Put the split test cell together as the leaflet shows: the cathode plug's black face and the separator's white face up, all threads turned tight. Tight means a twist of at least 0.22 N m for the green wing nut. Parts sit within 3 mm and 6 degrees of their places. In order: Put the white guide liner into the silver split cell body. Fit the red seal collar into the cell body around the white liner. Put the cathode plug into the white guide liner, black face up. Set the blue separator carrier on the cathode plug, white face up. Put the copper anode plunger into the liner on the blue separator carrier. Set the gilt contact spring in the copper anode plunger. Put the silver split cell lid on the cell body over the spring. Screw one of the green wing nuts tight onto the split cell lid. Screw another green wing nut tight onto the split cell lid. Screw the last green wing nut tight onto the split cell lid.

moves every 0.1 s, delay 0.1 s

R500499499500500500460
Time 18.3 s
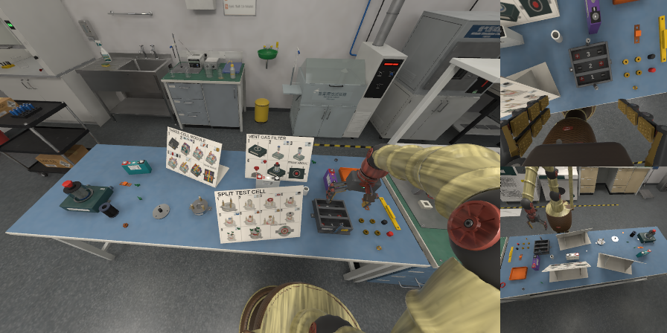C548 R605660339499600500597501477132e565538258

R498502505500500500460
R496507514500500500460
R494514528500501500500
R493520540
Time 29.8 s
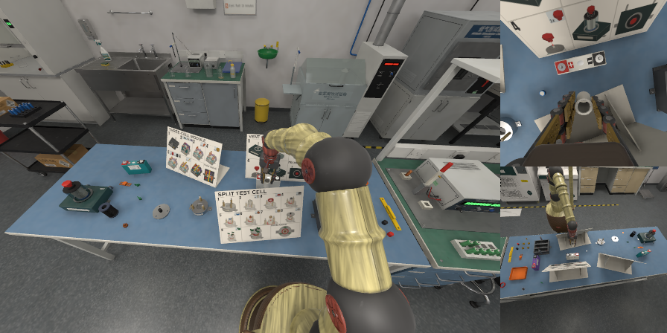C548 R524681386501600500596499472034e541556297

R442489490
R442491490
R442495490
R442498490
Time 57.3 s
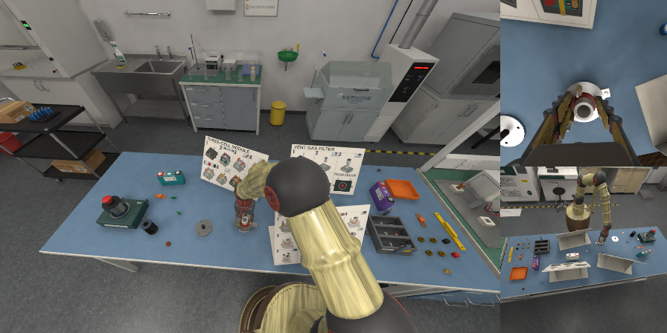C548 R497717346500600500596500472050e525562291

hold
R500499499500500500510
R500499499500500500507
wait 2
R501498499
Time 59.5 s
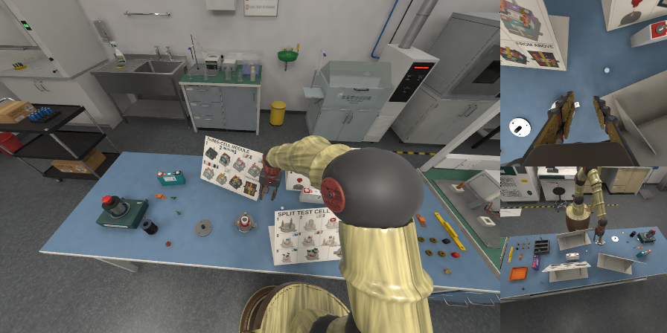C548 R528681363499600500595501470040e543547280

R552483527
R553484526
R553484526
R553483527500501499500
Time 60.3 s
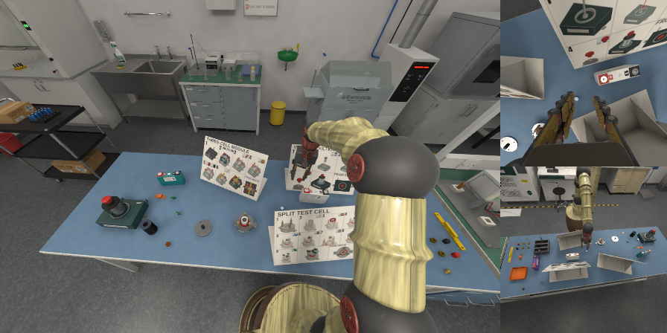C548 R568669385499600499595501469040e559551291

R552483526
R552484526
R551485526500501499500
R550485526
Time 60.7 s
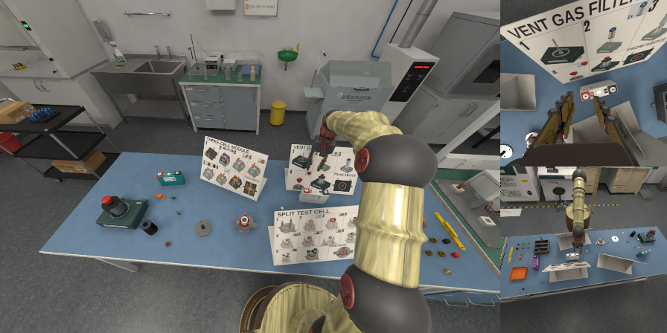C548 R589663396499600500595501468040e567556298

R548485524
R538488518
R527491512
R513494505
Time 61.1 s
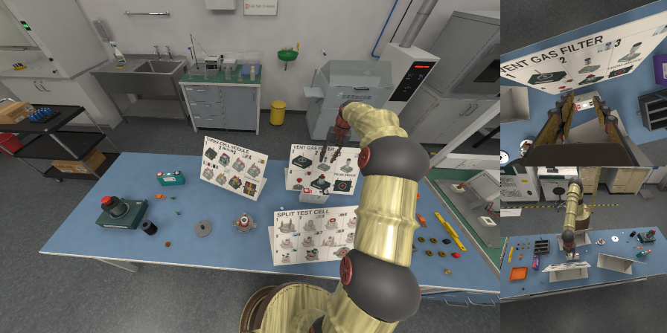C548 R606658404499600499594500467040e575563306

hold
hold
hold
hold
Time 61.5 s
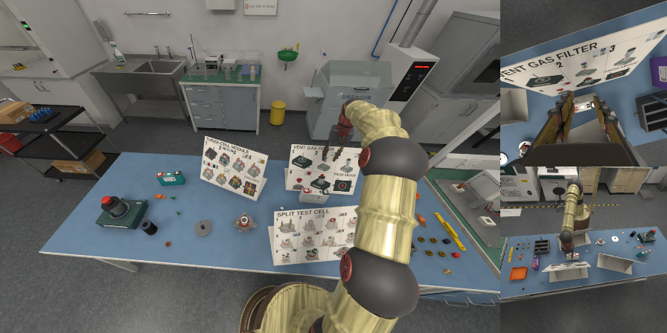C548 R608657406500600500594500467040e577565307

hold
hold
B500496501
B501490503
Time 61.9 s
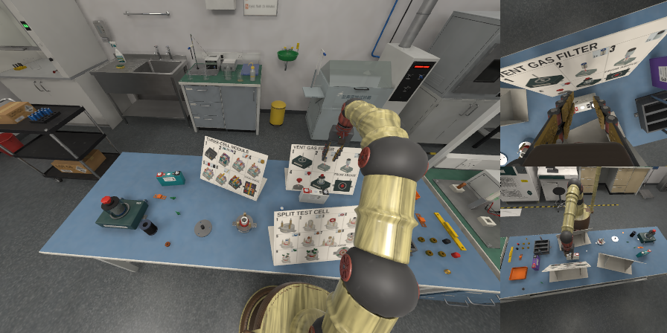C548 R608657406500600500594500467040e577565307

B501482505
B502475507
B502467509
B503460510
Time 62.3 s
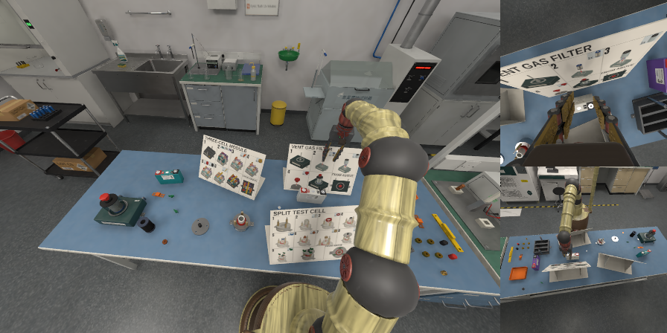C548 R609657405500600500594500467040e577565307

B503453512
B503448514
B504442516
B504437517
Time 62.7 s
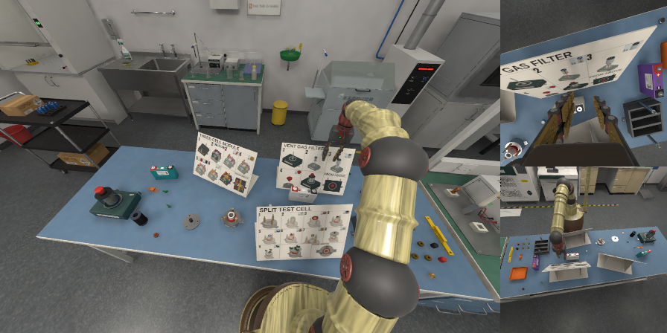C548 R608657406500600500594500467040e575565307

B505432518
R501499499 B505429519
B506426519
B506424520
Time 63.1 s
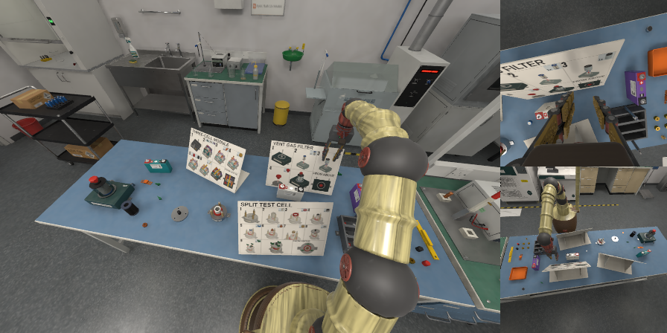C548 R608657406500600500594500467040e574565308

B506422520
B506421521
B505421521
B505423521
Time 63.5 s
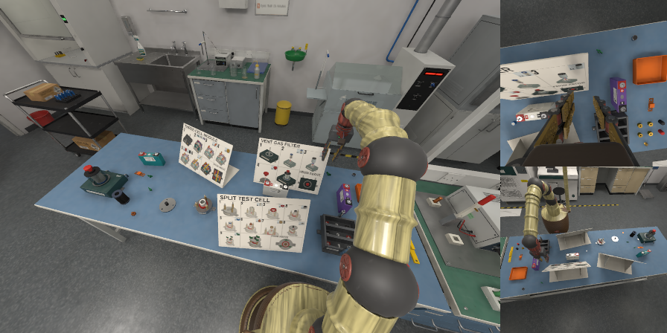C548 R608657406500600500594500467040e574565308

B505425520
B506427519
B505430518
B505434518
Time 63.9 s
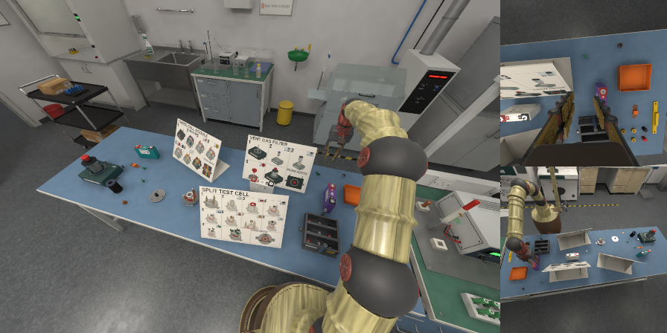C548 R608657406500600500594500467040e574565308

B504439517
B504444515
B503450513
B503456512
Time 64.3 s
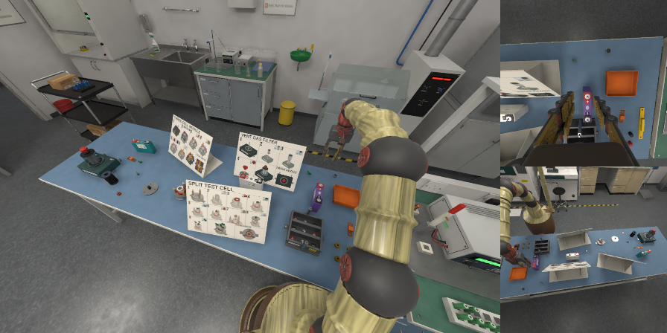C548 R608658406500600500594500467040e574565308

B503462510
B502469508
B501477506
B501485504
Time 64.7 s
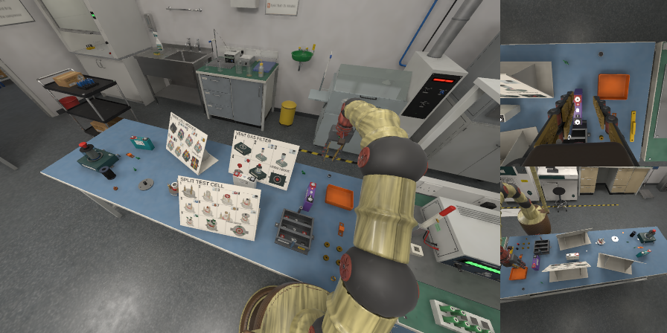C548 R607658406500600500594500467040e575565307

hold
hold
hold
hold
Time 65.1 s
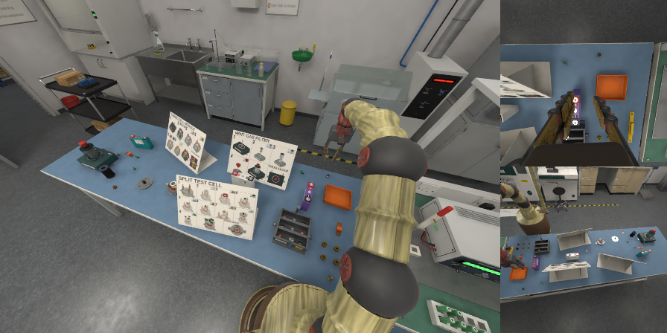C548 R607658406500600500594500467040e576565307

hold
hold
R506506502
R510515506
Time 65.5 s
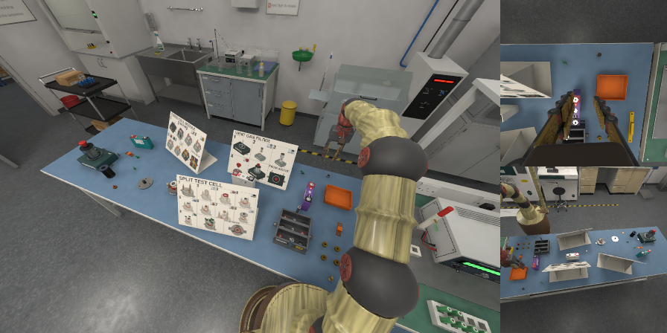C548 R608657406500600500594500467040e577565307

R517528512
R522534516
R526540518500501500500
R527541518
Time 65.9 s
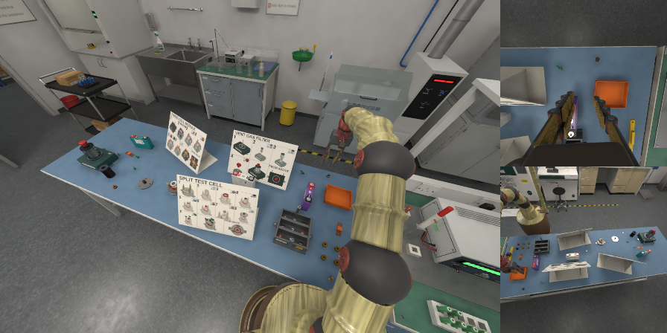C548 R615669411500600499594500467040e581573313

R527542518501501500500
R527541518
R526541518
R525543517501501499500
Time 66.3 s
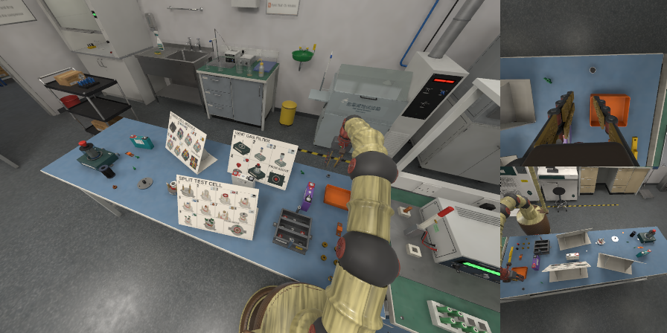C548 R626687419499600499594500466040e588590323

R523545516
R521546515
R517544512502500499500
R513541509502501499500
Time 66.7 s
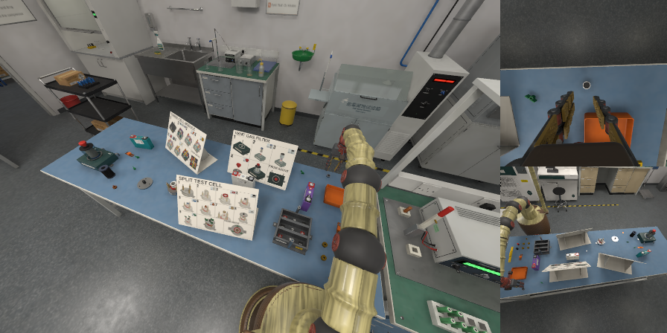C548 R635705426500600499594500465040e594612330

R507531504502501499500
R503521500502500499500
R500508499
hold
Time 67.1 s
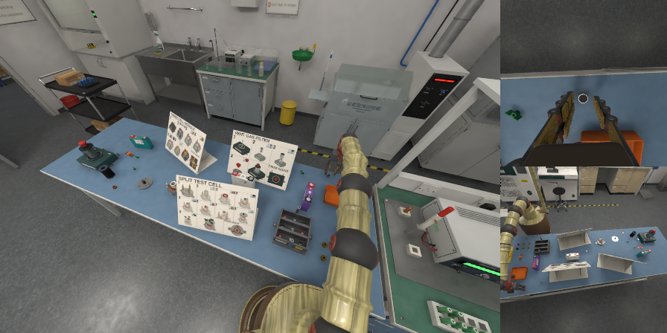C548 R638718428500600501593500464040e597627332

hold
R498498497
hold
R497501496
R496507495
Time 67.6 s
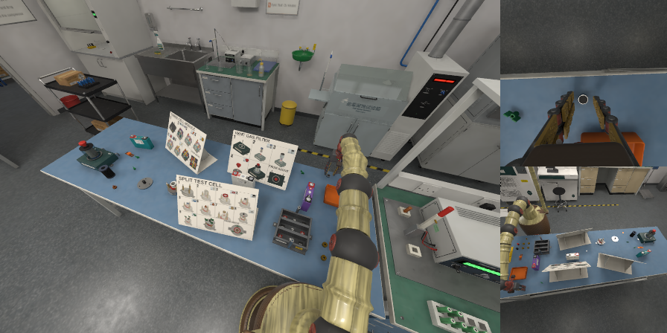C548 R638718429501600501594500465040e597627332

R496511495
R497512496
R499508497
R499503497
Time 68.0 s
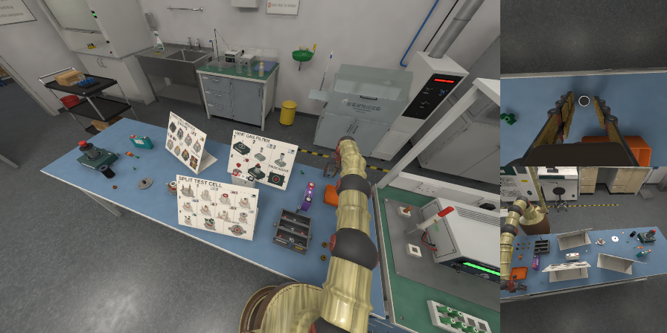C548 R637723428501600501594500465040e596628332

hold
R498497496501500500471
hold
hold
